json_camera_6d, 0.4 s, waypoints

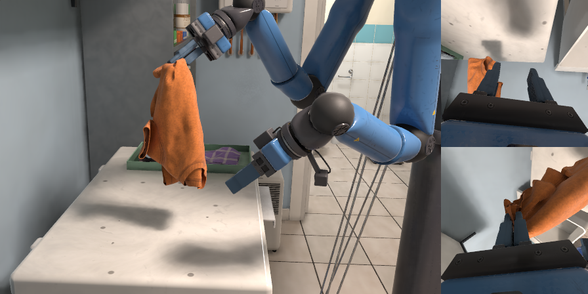R -99 -184 991, -74 65 -18, 60 75 28, 7. L 39 64 880, -69 55 48, -41 25 -88, 52. Base. Camera 502, 2 -96 -29
{"right": {"position": [-0.099, -0.184, 0.991], "rotation": [-0.316, -0.095, 0.944, 0.598, 0.752, 0.276], "gripper": 0.007}, "left": {"position": [0.039, 0.064, 0.880], "rotation": [0.598, 0.800, -0.049, -0.407, 0.250, -0.878], "gripper": 0.052}, "base": [0.000, 0.000, 0.000]}

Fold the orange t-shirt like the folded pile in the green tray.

{"right": {"position": [-0.098, -0.184, 0.990], "rotation": [-0.316, -0.096, 0.944, 0.598, 0.752, 0.276], "gripper": 0.008}, "left": {"position": [0.038, 0.065, 0.879], "rotation": [0.597, 0.800, -0.054, -0.413, 0.249, -0.876], "gripper": 0.052}, "base": [0.000, 0.000, 0.000]}
